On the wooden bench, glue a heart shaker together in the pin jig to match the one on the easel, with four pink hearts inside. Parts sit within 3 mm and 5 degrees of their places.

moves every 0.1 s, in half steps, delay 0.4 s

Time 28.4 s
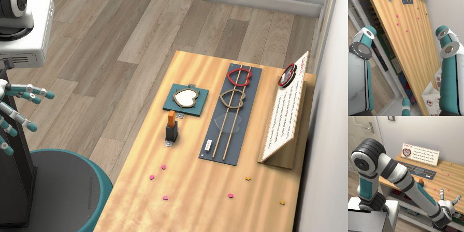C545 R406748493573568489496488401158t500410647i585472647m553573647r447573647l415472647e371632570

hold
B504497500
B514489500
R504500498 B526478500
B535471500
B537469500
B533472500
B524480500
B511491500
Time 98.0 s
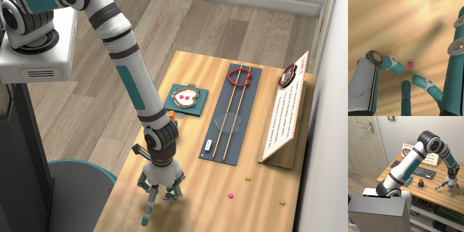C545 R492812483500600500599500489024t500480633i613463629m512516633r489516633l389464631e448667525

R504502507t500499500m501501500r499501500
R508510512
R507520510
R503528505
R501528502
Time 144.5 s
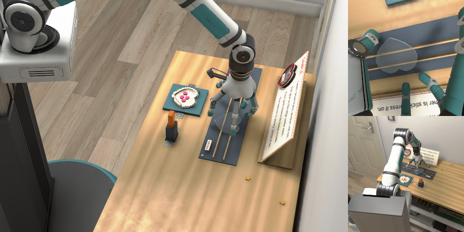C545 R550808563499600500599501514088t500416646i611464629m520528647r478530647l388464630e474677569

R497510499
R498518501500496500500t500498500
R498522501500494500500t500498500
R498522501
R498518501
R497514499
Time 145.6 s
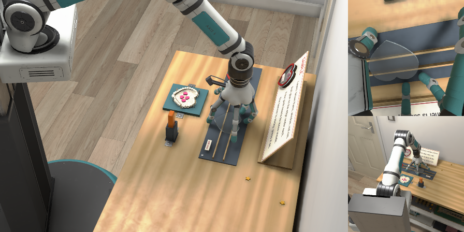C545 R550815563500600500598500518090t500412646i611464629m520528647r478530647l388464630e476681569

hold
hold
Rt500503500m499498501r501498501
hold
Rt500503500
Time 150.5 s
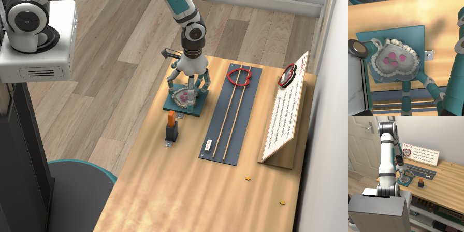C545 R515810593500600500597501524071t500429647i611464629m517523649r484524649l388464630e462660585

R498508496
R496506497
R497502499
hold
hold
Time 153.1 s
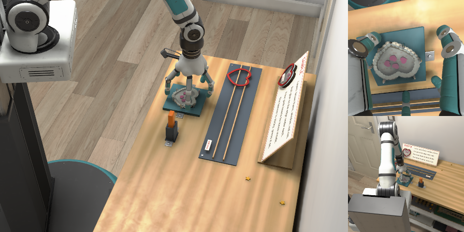C545 R513809593500600500599500517124t500421647i586472646m538553647r461553647l414472646e462660585

R457504495500530500500
R469510496500522500500
R482514496500512500500
R492518497
R496512497
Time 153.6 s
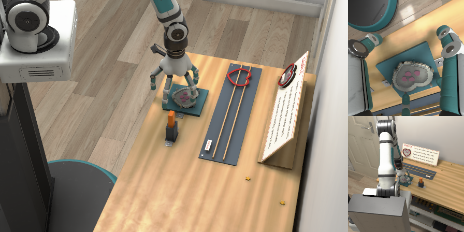C545 R500809592500600500599500485135t500424647i586472646m544561647r456561647l414472646e457655585

R496508497501500502500r500501500
R499498498
R499484498
R499482498
hold
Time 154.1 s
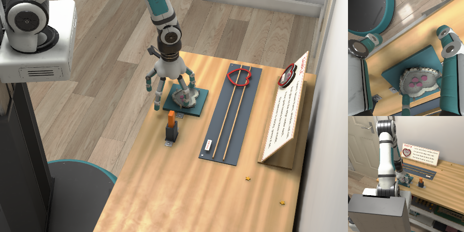C545 R497812592502600500597498477135t500424647i586472646m544561647r456561647l414472646e457655585

Ri498500501l501500501
Rl502501501
Ri497501500l503501500
Ri497501500l503501500
Ri497501500l502501500
Ri498501500l502501500
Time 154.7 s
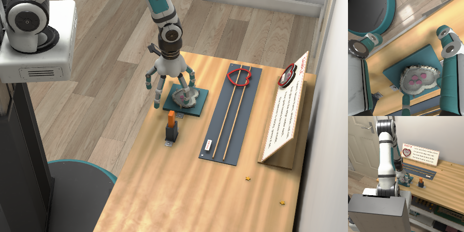C545 R497810592500600500597500477136t500424647i586472646m544561647r455562647l414472647e456654585

Ri498501500l503501500
Ri498501500
Ri498501500l502501500
Ri498501500l502500500
Ri497501500l503501500
hold
Ri497501500l503501500
hold
Ri497501500l502501500
R496496500l502501500
R495490503i498500500l502501500
R488490513
R481494525
R477496534
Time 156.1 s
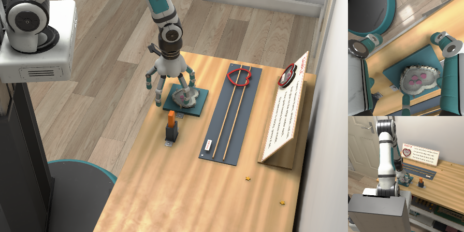C545 R497810592500600500597500477136t500424647i574476647m544561647r455562647l426476647e456654585

R476498537
R474500533
R477502530
R484506521
R491510509
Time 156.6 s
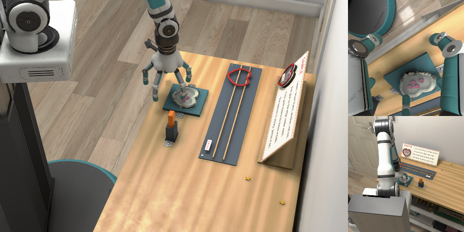C545 R494808597500600500597500477136t500424647i573476647m544561647r455562647l427477647e453652588

R496508500
hold
hold
hold
R499500498
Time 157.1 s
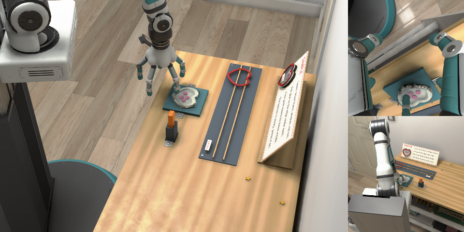C545 R489810604500600500597500477136t500424647i573476647m544561647r455562647l427477647e453652593

R499502498
R499502498
R497502499
R497502499
R499502498
R499502498
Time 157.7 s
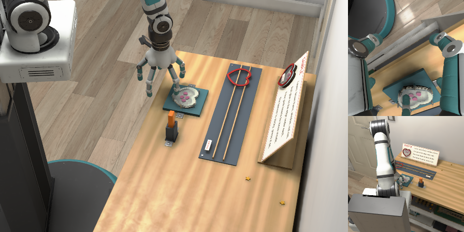C545 R489811604500600500597500477136t500424647i573476647m544561647r455562647l427477647e453653593

R499504498
hold
R497504499
hold
R498504496l501500499
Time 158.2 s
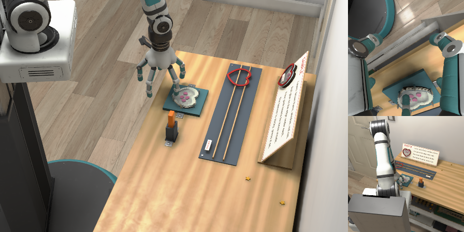C545 R489811604500600500597500477136t500424647i573476647m544561647r455561647l427477647e454653593

R498506496
Rr501500500
hold
hold
hold
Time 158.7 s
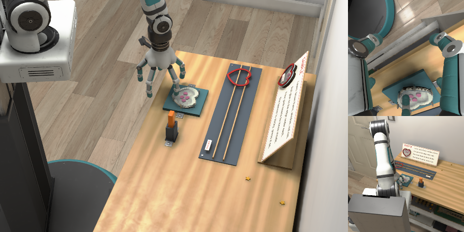C545 R489811604501600499597499477136t500424647i573476647m544561647r455561646l428477647e454654594

hold
R497506499
R497510499r501500501
R496512497
R496514497r501500502
hold
R498514496r502500502
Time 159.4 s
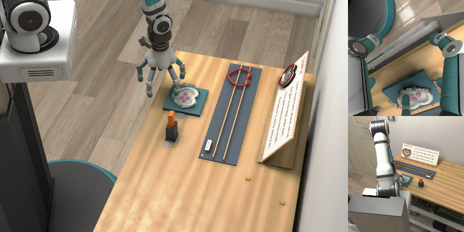C545 R489812604501600499597498477136t500424647i573476647m544561647r455561646l428477646e454654594

Rr502500502
R498516496
Rr503501502
Rr504501502
R499516494r506501502
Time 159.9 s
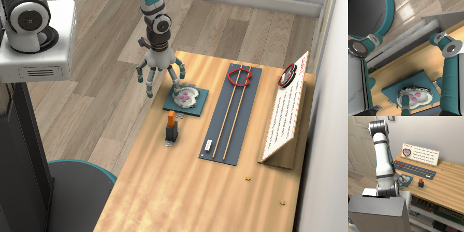C545 R489812604503600497598496479136t500424647i573476647m544561647r454561646l428477646e454654595

R499518494
Rr507500503
Rr508500503
Rr510499503
hold
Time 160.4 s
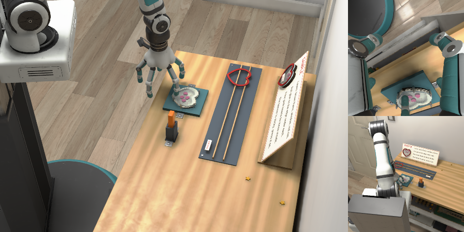C545 R489812605504600498598496479137t500424647i573476647m544561647r452562646l428477646e454654595

Rr512498503
Rr513497503
hold
R504512489t500503500i498501500m499498500r508497502l504501501
R504502489t500506499i495502499m497495499r508494501l507502500
R502486490t500509500i492503500m495493500r509492501l510503500
R501464493t500509500i490503500m494492500r509490501l511504500
R500446478t500507500i490503500m493491500r507491500l511504500
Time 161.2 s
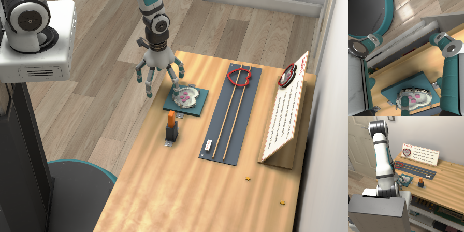C545 R488812605504600498598496480138t500424647i573476647m544561647r451563646l428477646e454654595

R504442451t500505500i489504500m493491500r506491500l511504500
R509448428501502502500t500505500i489504500m493491500r506491500l511503500
R511456416t500506500i489504500m493491500r507491500l511503500
R511460411500502500500t500507500i489504500m493491500r507490500l505501500
R512462409t500508500i495501500m497496500r503496500l505502500
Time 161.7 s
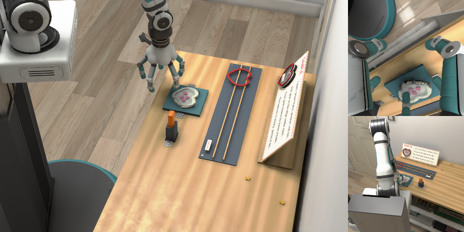C545 R489806602501600499597499477113t500435647i562480647m538552647r462553647l441481647e450649591

R512466409500502500500t500509500i495501500m498496500r503496500
R514468408t500502500i499500500m500499500r501499500l501500500
R513472406498502501500t500503500i493502499m496494499r505493499l506502499
R511474405498504501500i498501500m499499500r501498500l501500500
R510480412t500505500
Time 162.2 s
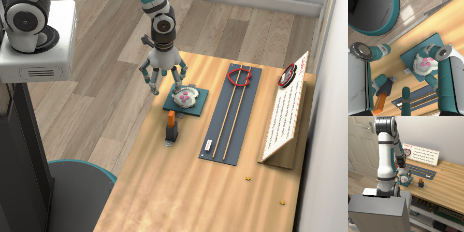C545 R492793580500600500597500475086t500445647i547485647m528539647r471540647l453485647e442642577

R509490424497502499500t500502500i498501500m499499500r501499500l502501500
R508500445t500505499i493502498m496494498r504494498l507502498
R504506467t500502500i501500500m500501500r500501500l499500500
R502508486
R498504496
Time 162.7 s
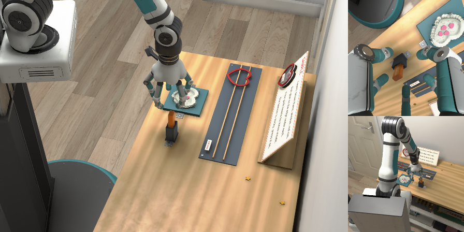C545 R496786555500600501596501473077t500451647i543486647m526536647r474536647l457486647e438641566

hold
hold
hold
hold
R498500501
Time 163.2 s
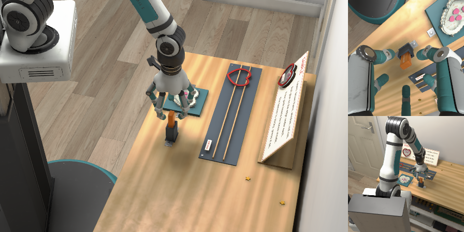C545 R498787546500600500596500473075t500454647i543486647m526537646r474537647l457486646e440642563

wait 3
R499510498t500504500i497501500m498497500r502497500l503501500
R499520498t500505500i495501500m498496500r503495500l505501500
R499528498t500505500m498496500
R497534499t500505500i495501500m497496500r503496500l504501500
R497532499t500505500i495502500m497496500r503496500l504502500
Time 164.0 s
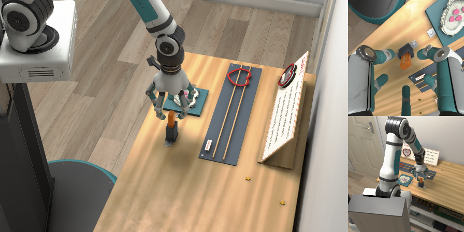C545 R498787547500600500596500473075t500454647i543486647m526537647r474537647l456486646e440642563

R497526499t500505500i495502500m497496500r503496500l504502500
R497524499t500505500i495502500m497496500r503496500l504502500
R499524498t500505500i495502500m497496500r503496500l504501500
R499520498t500505500i495502500m497496500r503496500l504501500
R498516501t500505500i495502500m497496500r503496500l504501500
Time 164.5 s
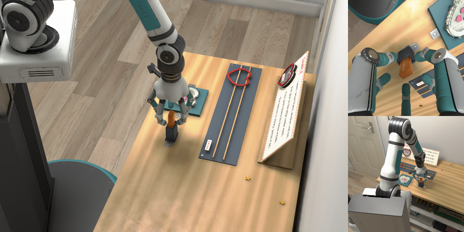C545 R498795546500600500596500473061t500462647i537488647m523532646r478531647l462488646e446646561

R498508501t500505500i495501500m497496500r503496500l504501500
R497502499t500505500i495501500m497496500r503496500l504501500
Rt500505500i495501500m497496500r503495500l504501500
Rt500505500i495502500m497496500r503495500l504501500
Rt500505500i495502500m497496500r503495500l504502500
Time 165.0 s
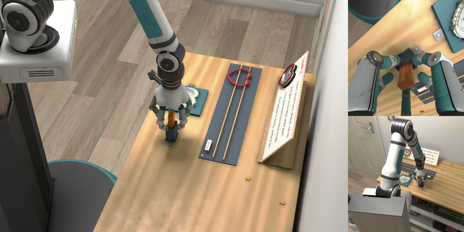C545 R498802546500600500596500472046t500470647i530491647m519526647r482525647l468490646e450650560

Rt500505500i495502500m497496500r503495500l504502500
Rt500505500i495502500m497496500r504495500l505502500
Rt500505500i495502500m497496500r504495500l505501500
Rt500505500i494502500m497496500r504495500l505501500
Rt500505500i499500499m497496500r501499499l505501500
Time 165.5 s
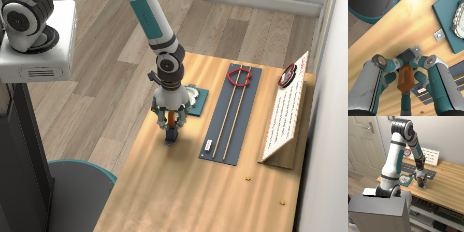C545 R498802546500600500596500473031t500478647i522493647m515520647r486519647l474491647e450650560

Rt500505500m497495500l501500500
Rt500502499i495501498m499498499r503496498l503501499
Rt500512492i479507489m490486489r512483489l517506490
Rt500522484i466511476m482474476r520472476l531510478
Rt500529478i460513466m478468467r523466466l539512468
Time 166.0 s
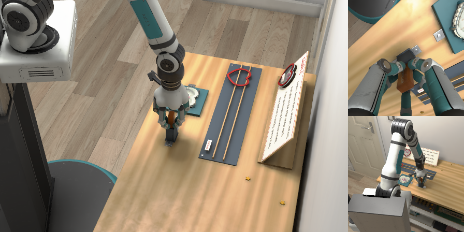C545 R498802546500600500596500473018t500485647i518494648m511515647r490514648l479493647e450650560

Rt500528479m480469470r521467468
Rm481470471
R499488498r519468469
R499474498m482470471l537510469
R497456499
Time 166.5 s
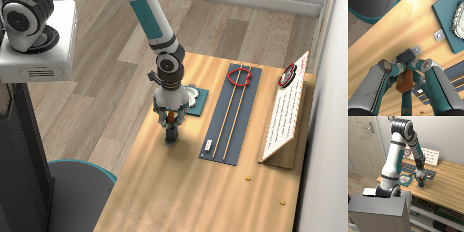C545 R498802546500600500596500473012t500487646i516495647m507512645r493512646l481495646e450650560

R498444501
R500442504
R506446513
R521460541502500504500i460511466m483469471r518467469
R535478570504500504500
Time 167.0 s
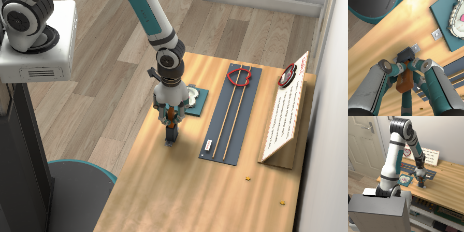C545 R498797546500600500596500473011t500487646i516496647m507512645r494512646l481495646e447647561

R544494588504500509500
R548506595505500511500
R548516595505500511500m484469472r517467470l538510469
R546520591503500510500
R538526580501500506500
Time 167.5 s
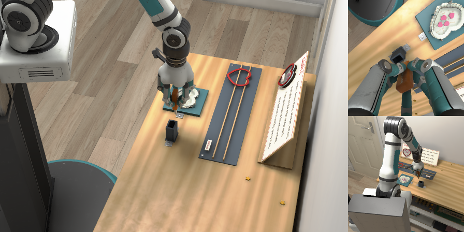C545 R502785555498600501596502472011t500487646i516495647m507512645r493512646l481495646e441642567

R531528565
R519526542
R509520518t500528479m485469473r516467471
R502512504
hold
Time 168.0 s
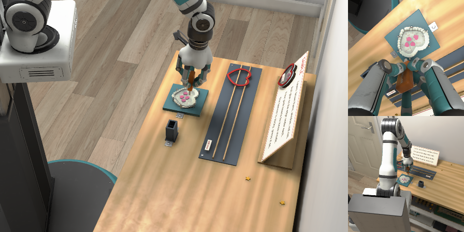C545 R515790580489599503595512473011t500487646i516495647m507512645r493512646l481494646e454651577

hold
hold
R499498498501500502500
Rt500528478i460511465m486469473r515467471l538510468
R499504498501500502500
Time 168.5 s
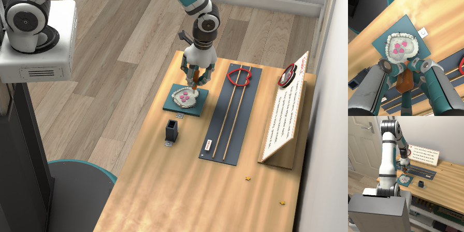C545 R518795587489599503595512473011t500487646i516495647m507512645r493512646l481494646e458655580

R497510499502500504500
R497514499502500504500m487469474r515467472
R499514498502500504500
R499512498
R499510498
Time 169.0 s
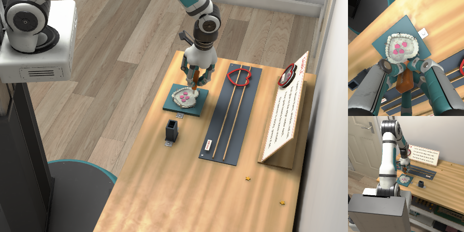C545 R518796587487599504595513473011t500487646i516495647m507512645r493512646l481494646e459656580

Rr514467473
hold
Rm488469475l539510467
hold
hold
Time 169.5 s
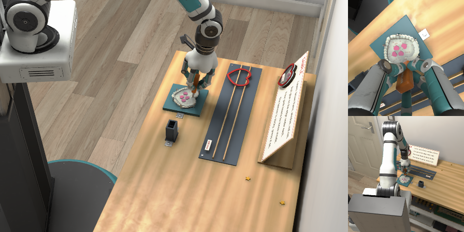C545 R518799587485599505595516473011t500487646i516495647m507512645r493512646l481494646e462659579

R497502499
Rt500529477m489469475r513467473
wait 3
R508502507499500498500i460511466m489469476r512467474
R518500518
R517500525499500498500
R512500528i460511465m490469476r511467474
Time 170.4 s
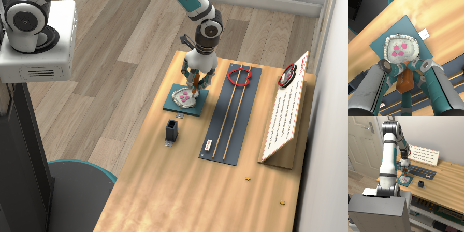C545 R518799587485599505595516473011t500487646i516495647m507512645r493512646l481494646e462659580

R501500529
R490500530
R482500527
R476500523
R471500519
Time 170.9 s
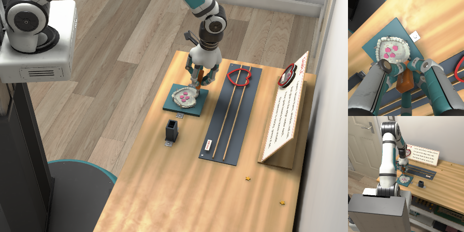C545 R522799593486599504595515472011t500487646i516495647m507512645r493511646l481494646e463661582

R469500513
R467500505m491469477r510467475
R465500497
R465500493
R467500488
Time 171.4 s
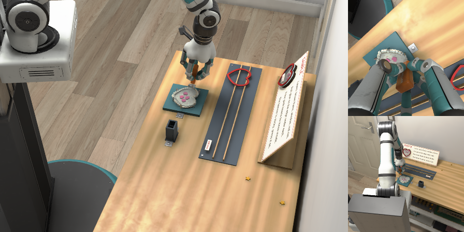C545 R517799599486599504595514473011t500487646i516495647m508512645r493511646l481494646e461659586

R469500482
R471500479
R473500478m492469477r509467476l539510466
R473500478
R475500477
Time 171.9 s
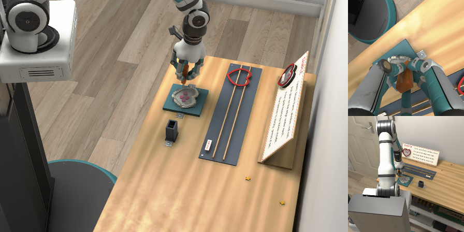C545 R509799598487599504595514473011t500487646i516495647m508512645r493511646l481494646e457655586

R479500477
R489494483
R502488490
R530486489
R557490485
